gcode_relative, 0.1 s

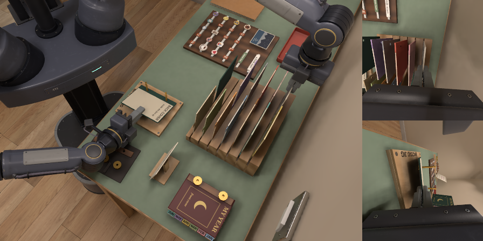R 344 114 846, -40 88 -26, -11 24 97, 2. L 600 473 993, -5 -2 -100, 91 41 -5, 2. Base. Camera 827 -42 1654, -41 26 -87, 56 83 -1

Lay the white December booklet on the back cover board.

T1 G91 G1 X0.0 Y0.0 Z0.0 A0.0 B0.0 C0.0 S29.9
T2 G91 G1 X0.0 Y0.0 Z0.0 A0.0 B0.0 C0.0 S0.0
